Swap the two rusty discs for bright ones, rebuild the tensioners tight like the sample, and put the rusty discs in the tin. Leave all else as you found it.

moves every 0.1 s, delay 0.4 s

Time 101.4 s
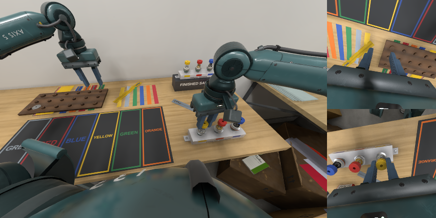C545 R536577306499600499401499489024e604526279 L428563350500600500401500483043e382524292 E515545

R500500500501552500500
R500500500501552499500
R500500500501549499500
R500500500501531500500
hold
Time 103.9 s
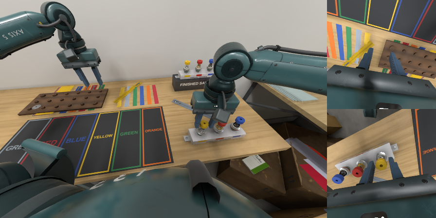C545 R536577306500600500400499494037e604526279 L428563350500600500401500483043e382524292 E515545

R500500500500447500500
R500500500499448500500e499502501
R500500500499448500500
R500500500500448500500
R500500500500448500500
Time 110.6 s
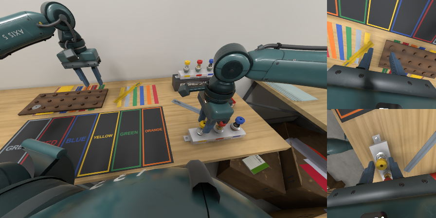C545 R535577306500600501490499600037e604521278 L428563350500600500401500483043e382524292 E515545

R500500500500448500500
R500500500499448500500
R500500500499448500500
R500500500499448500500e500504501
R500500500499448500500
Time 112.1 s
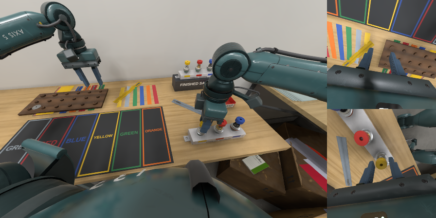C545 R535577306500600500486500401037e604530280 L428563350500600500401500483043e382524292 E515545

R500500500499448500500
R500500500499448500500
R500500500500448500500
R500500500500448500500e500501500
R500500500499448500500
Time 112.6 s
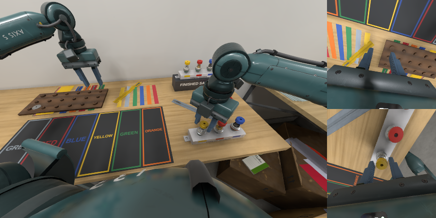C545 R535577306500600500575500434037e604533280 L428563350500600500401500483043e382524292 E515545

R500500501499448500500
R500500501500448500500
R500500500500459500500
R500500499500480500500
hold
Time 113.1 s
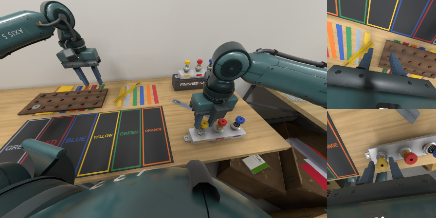C545 R535576306500600500597500525037e603535281 L428563350500600500401500483043e382524292 E515545

hold
R500500500500500500463
hold
hold
hold
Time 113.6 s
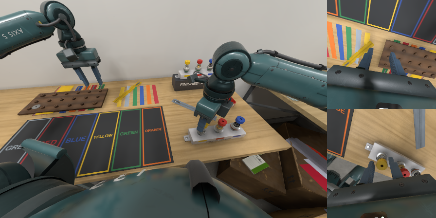C545 R535576306500600501568499573037e603536281 L428563350500600500401500483043e382524292 E515545

hold
hold
R500500500500512500500
R500500500500533500500e502496499
R500500500500547500500
R499500500500552500500
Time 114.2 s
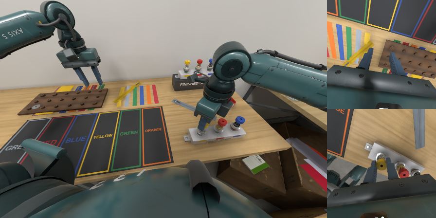C545 R535576306500600501568499573024e603536281 L428563350500600500401500483043e382524292 E515545

R499500499501552500500
R499500499501552500500e501494499
R499500499501552500500
R499500499501552500500
R498500499501552500500
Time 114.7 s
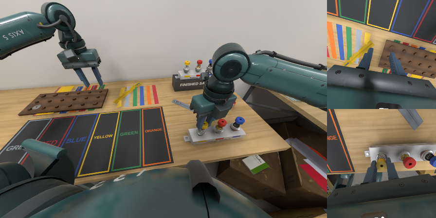C545 R536577306501600500598499521024e603536281 L428563350500600500401500483043e382524292 E515545

R498500499501552500500e499494500
R498500499501552500500
R498500500501552500500
R498500500501552500500e501494499
R498500500501552500500
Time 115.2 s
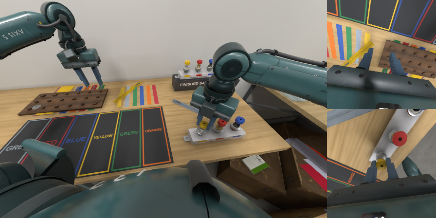C545 R536577306500600500578500437024e604534280 L428563350500600500401500483043e382524292 E515545

R498500500501552500500
R497500500501552500500
R498500501501552500500e500493499
R498501501502552500500
R498501501502552500500
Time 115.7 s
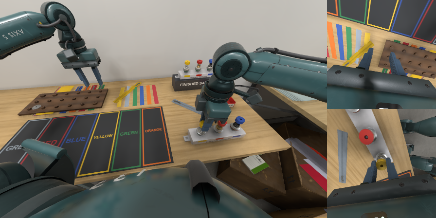C545 R536577306501600499482499402024e604530280 L428563350500600500401500483043e382524292 E515545

R498501501502552500500
R498501501502552500500e500493499
R498501501502552500500
R499501501502553500500
R499501501501553500500e498492499
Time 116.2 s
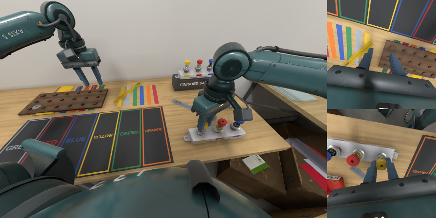C545 R536577306500600499408499460024e604528279 L428563350500600500401500483043e382524292 E515545

R499501501501552500500
R499501501501552500500
R499501501501552499500
R500501501501552499500
R500501500501540499500e499492499
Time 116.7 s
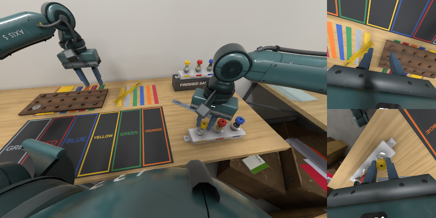C545 R535577305499600500411500546024e604524278 L428563350500600500401500483043e382524292 E515545

R500501500501520500500
hold
hold
hold
R500501500501499500513
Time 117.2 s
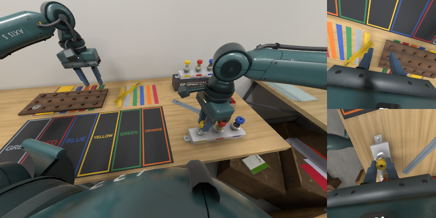C545 R535577306499600499487500599024e604521278 L428563350500600500401500483043e382524292 E515545

hold
hold
R500500500500500500500
R500499500500488500500
R500499500500467500500
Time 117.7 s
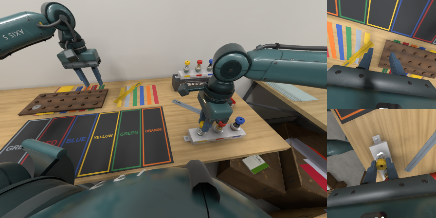C545 R535577306500600500497500600028e604521278 L428563350500600500401500483043e382524292 E515545

R500500501499453500500
R500501501499449500500
R500500500499448500500e500505501
R500500500500448500500
R500500500500448500500
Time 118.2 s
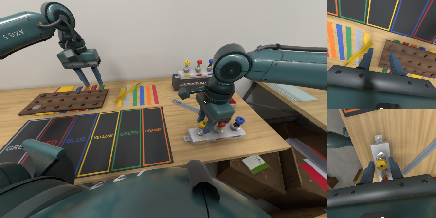C545 R535577306499600501474499597037e604522278 L428563350500600500401500483043e382524292 E515545

R500500500499448500500
R500500500499448500500
R500500500499448500500e500504501
R500500500500448500500
R500500500500448500500
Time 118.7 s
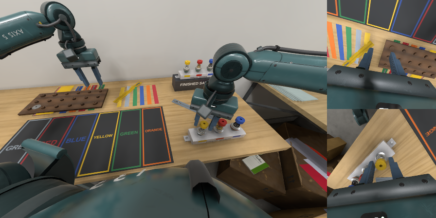C545 R535577306499600500406499533037e604525279 L428563350500600500401500483043e382524292 E515545

R500500500499447500500
R500500500499447500500
R500500500500448500500e498501501
R500500500500448500500
R500499500500448500500
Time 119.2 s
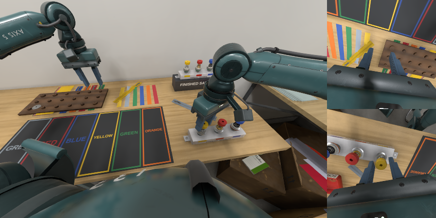C545 R535577306500600500420500440037e604529279 L428563350500600500401500483043e382524292 E515545

R500500500499448500500
R500500500499448500500
R500500500500448500500
R500500500500448500500e500501500
R500500500499448500500
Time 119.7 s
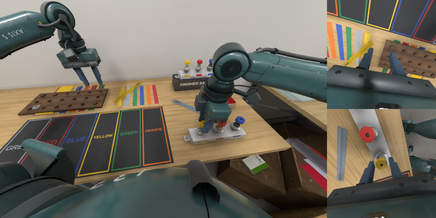C545 R535577306500600500506500400037e604531280 L428563350500600500401500483043e382524292 E515545

R500500500499448500500
R500500500500448500500
R500500500500448500500
R500500500499448500500
R500500500499448500500e500500500
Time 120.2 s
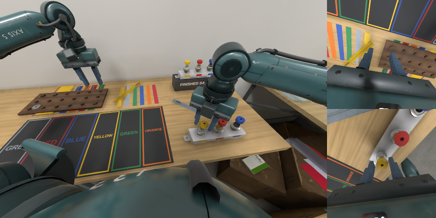C545 R535577306500600500586500449037e604533280 L428563350500600500401500483043e382524292 E515545

R500500501500448500500
R500500500500459500500
R500500500500480500500
hold
hold
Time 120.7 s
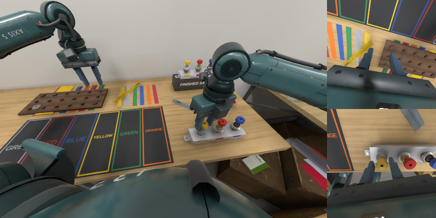C545 R535577306501600500590500543037e603536281 L428563350500600500401500483043e382524292 E515545

R500500500500500500463
hold
hold
hold
hold
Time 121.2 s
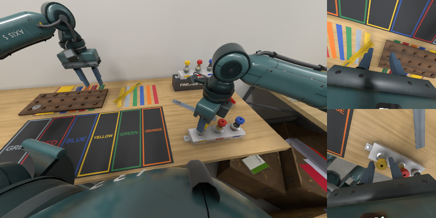C545 R535577306501600501568499573037e603536281 L428563350500600500401500483043e382524292 E515545

hold
R500500500500512501500
R500500500500533501500
R500501500500547500500
R499501500500551500500e500496500
R499501499501552500500
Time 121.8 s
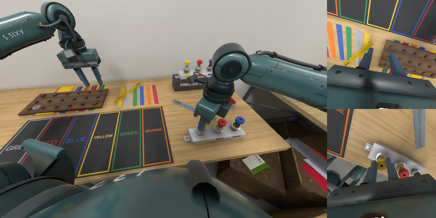C545 R535577306501600501568499573024e603536281 L428563350500600500401500483043e382524292 E515545

R499501499501552500500
R499501499501552500500e501495499
R499501499501552500500
R498501499500552500500
R498501499500552500500
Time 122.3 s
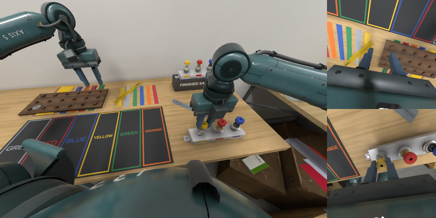C545 R536577306500600500600500501024e603535281 L428563350500600500401500483043e382524292 E515545

R498501499501552500500e499494500
R498501500501552500500
R498501500501552500500
R497501500501552500500
R497501500501552500500e501494499
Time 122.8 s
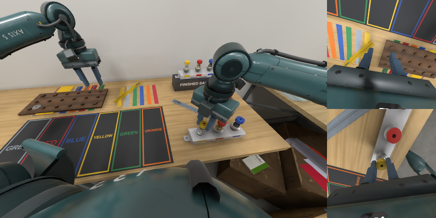C545 R536577306500600500557500418024e604533280 L428563350500600500401500483043e382524292 E515545

R497501500501552500500
R497501501501552500500
R498501501501552501500e500495499
R498501501502552500500
R498501501502552500500
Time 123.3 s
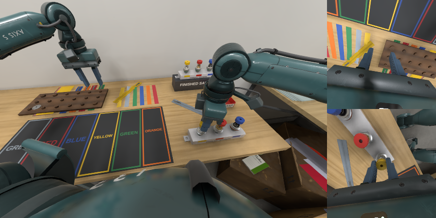C545 R536577306501600499463499407024e604530280 L428563350500600500401500483043e382524292 E515545

R498501501502552500500e499492499
R498501502502552500500
R499501502502553500500
R499501501502553500500
R499501501502552500500
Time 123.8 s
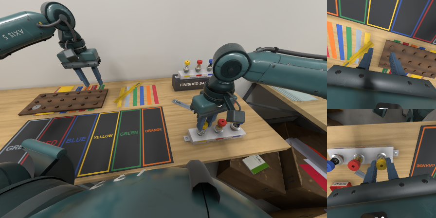C545 R536577305500600499402500479024e604528279 L428563350500600500401500483043e382524292 E515545

R499501501501552500500e498491499
R499501501501552500500
R500501501501552499500
R500501501501540499500
R500501500501520500500
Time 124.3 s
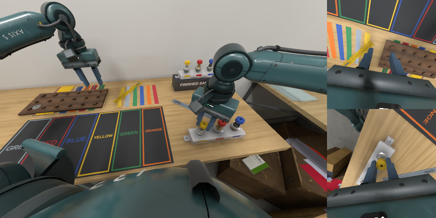C545 R535577305499600500422500563024e604525278 L428563350500600500401500483043e382524292 E515545

hold
hold
R500501500501499500513
hold
R500501500
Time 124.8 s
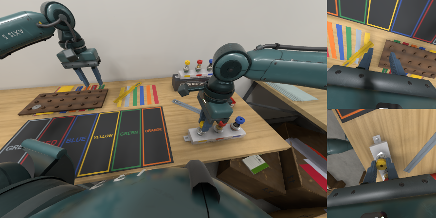C545 R535577306500600500496500600024e604521278 L428563350500600500401500483043e382524292 E515545

R500500500500500500500
R500500500500497500500
R500500500500478500500
R500500500499458500500e500503501
R500500500499450500500
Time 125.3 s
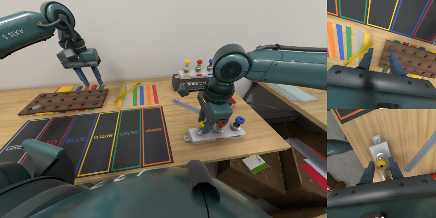C545 R535577306500600501496499600037e604521278 L428563350500600500401500483043e382524292 E515545

R500500500499448500500
R500500501500448500500
R500500501500448500500
R500500500499448500500
R500500500499448500500e499503501
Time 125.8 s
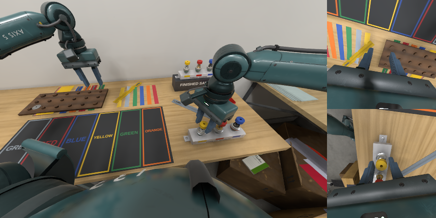C545 R535577306499600500448500585037e604523278 L428563350500600500401500483043e382524292 E515545

R500500500500448500500
R500500500500447500500
R500500500499447500500
R500500500499448500500
R500500500500448500500e499503501
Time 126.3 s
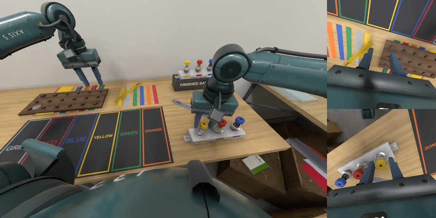C545 R535577306499600500400499504037e604527279 L428563350500600500401500483043e382524292 E515545

R500500500500448500500
R500500500499448500500
R500500500499452500500
R500500500500470500500
R500500500500489500500
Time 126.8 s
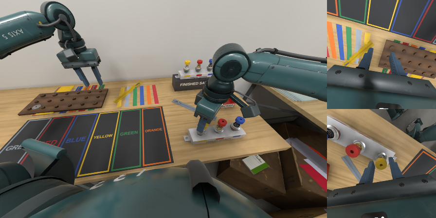C545 R535577306500600500441500419037e604530280 L428563350500600500401500483043e382524292 E515545

hold
R500500500500500500463
hold
hold
hold
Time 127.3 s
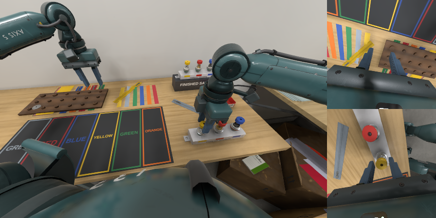C545 R535577306500600499504499400037e604532280 L428563350500600500401500483043e382524292 E515545

R500500500500504500500
R500500500501520500500
R500500500501537500500e500494499
R500500500501545500500
R500500500501546500500
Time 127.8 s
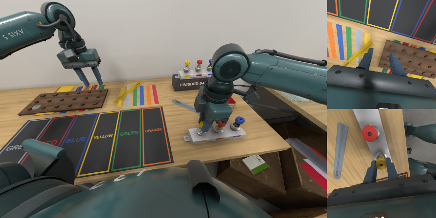C545 R535577306500600499504499400024e604532280 L428563350500600500401500483043e382524292 E515545

R500500500501547500500
R500500500501547500500e499492499
R500500499501547499500
R500500499501546499500
R499500499501546500500
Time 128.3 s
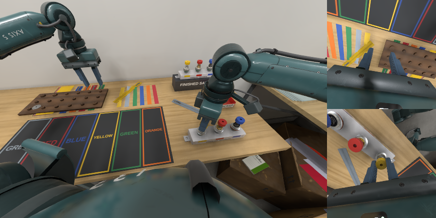C545 R535577306500600499444499417024e604530280 L428563350500600500401500483043e382524292 E515545

R499500499501547500500
R499500499501547500500e499493499
R499500499500544500500
R498500499500528500500
R498500499
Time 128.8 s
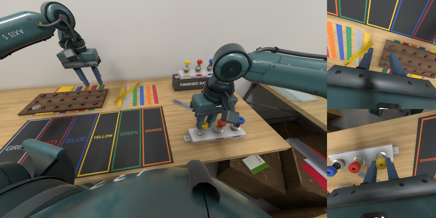C545 R535577306499600500400499491024e604527279 L428563350500600500401500483043e382524292 E515545

hold
R498500499500501500500
hold
R498500499500501500512
hold
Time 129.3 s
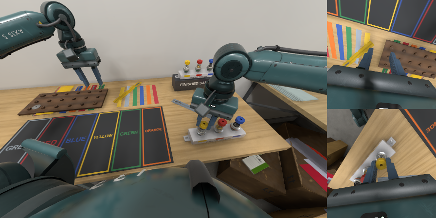C545 R536577306500600500412500548024e604525279 L428563350500600500401500483043e382524292 E515545

hold
hold
hold
R500495500
R500489500
R501482500
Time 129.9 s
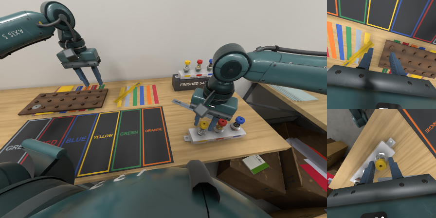C545 R535577306500600500413500549036e604525279 L428563350500600500401500483043e382524292 E515545

R504478501500502500500
R511482502500511500500
R519490502500522500500
R529496504500534500500e519496482
R537499505500543500500e522496477
R542501505500547500500e523498474
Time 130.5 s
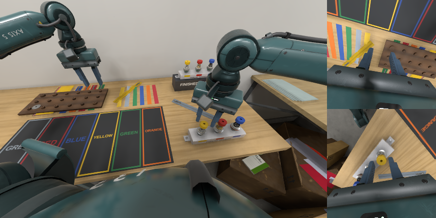C545 R536571306500600500413500549036e604522278 L428563350500600500401500483043e382524292 E515545

R543500505501547499500
R540500505501545499500
R535501505500540499500
R526503504500530500500
R516506502500519500500
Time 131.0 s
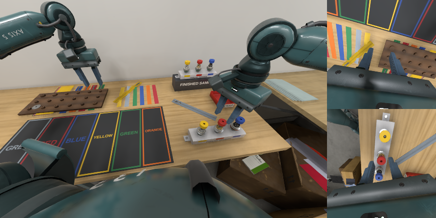C545 R552567308499600500462500592036e614520267 L428563350500600500401500483043e382524292 E515545

R508507501500509499500
R503505500
R500503500
hold
hold
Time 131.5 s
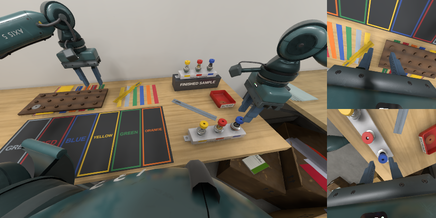C545 R568568309499600500523500597036e621521258 L428563350500600500401500483043e382524292 E515545

hold
R499504500
R499507501
R499511501500499500500
R499514501
R499513501
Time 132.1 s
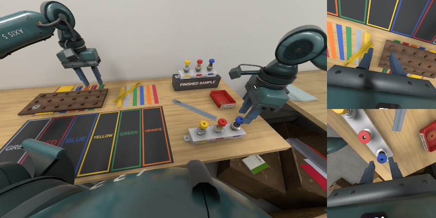C545 R569570310500600500527500596036e621522258 L428563350500600500401500483043e382524292 E515545

R499509501
R499504500
R500501500
Re501496498
R500500500500500500464
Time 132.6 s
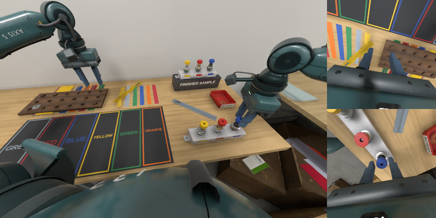C545 R569576310500600500527500596036e622525259 L428563350500600500401500483043e382524292 E515545

hold
hold
hold
hold
hold
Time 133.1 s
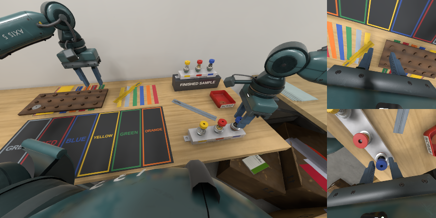C545 R569577310500600500527500596036e621524259 L428563350500600500401500483043e382524292 E515545

hold
hold
R500500500500496500500
R500500500500478501500
R500500500500459501500
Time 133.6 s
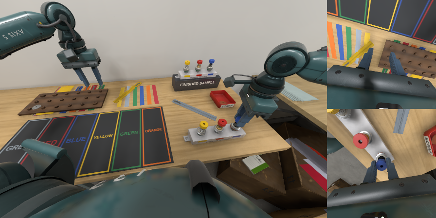C545 R569578310500600500527500596025e621524259 L428563350500600500401500483043e382524292 E515545

R500500500499450500500
R500500500499448500500
R500500500499447501500e500501500
R500500500498447500500
R500500501498448500500
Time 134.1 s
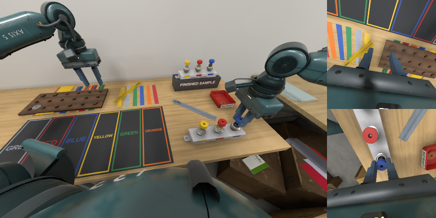C545 R569577310500600501486499599024e622525259 L428563350500600500401500483043e382524292 E515545

R500500501499448500500
R499500501499448500500
R499500501499448500500e499502502
R499500501499448500500
R499500501499448500500
